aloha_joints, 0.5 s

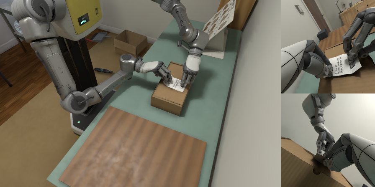R joints 25 23 -70 103 -59 -74 91, 575 -6 905, 79 3 -61, 61 3 79, 0, tips 18 45 133, 25 55 136, 6 55 133, -12 47 128. L joints 59 39 -63 91 96 -42 -25, 653 3 895, -6 -28 -96, -27 93 -25, 0, tips 18 -47 133, 18 -58 136, 7 -47 73, -11 -45 65. Torso joints 752. Base. Camera 725 -633 1525, -29 58 -76, 90 44 0
[1.022, 0.682, -1.097, 1.585, 1.680, -0.727, -0.444, 0.00, 0.018, -0.047, 0.133, 0.018, -0.058, 0.136, 0.007, -0.047, 0.073, -0.011, -0.045, 0.065, 0.437, 0.406, -1.230, 1.802, -1.033, -1.284, 1.596, 0.00, 0.018, 0.045, 0.133, 0.025, 0.055, 0.136, 0.006, 0.055, 0.133, -0.012, 0.047, 0.128, 0.752, 0.000, 0.000, 0.000]

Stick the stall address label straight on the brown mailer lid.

[1.013, 0.667, -1.099, 1.561, 1.685, -0.727, -0.467, 0.00, 0.026, -0.084, 0.110, 0.027, -0.018, 0.110, 0.007, -0.048, 0.069, -0.011, -0.046, 0.061, 0.438, 0.406, -1.227, 1.800, -1.027, -1.279, 1.599, 0.00, 0.013, 0.078, 0.115, 0.020, 0.034, 0.125, 0.005, 0.043, 0.126, -0.011, 0.044, 0.127, 0.751, 0.000, 0.000, 0.000]
